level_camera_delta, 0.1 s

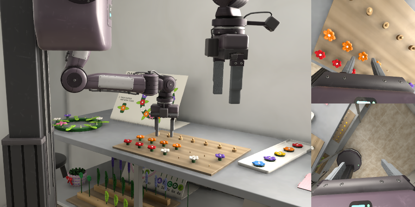R 149 104 685, 0 100 0, 9 0 -100, 110. L 40 371 1304, 0 100 0, 99 0 -14, 49. Base. Camera 434, 0 18 98, 100 -1 0

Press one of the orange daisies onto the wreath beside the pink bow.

R500500500500500500500 L499516499500499499500
